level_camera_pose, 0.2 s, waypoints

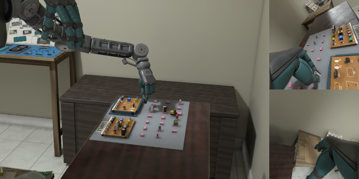R -159 175 814, 0 100 0, 78 0 -62, 96, tips 15 -12 123, 21 106 124, 4 106 125, -13 107 122. L 65 624 1619, 0 100 -3, -41 2 91, 5, tips 15 -32 124, 16 -58 126, 7 -45 63, -10 -43 55. Base. Camera 682, 1 34 94, 100 -2 0
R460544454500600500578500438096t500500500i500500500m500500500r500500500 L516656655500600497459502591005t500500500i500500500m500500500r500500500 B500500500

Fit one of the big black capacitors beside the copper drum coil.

L512656651499600498490502599000t501491498i501509497
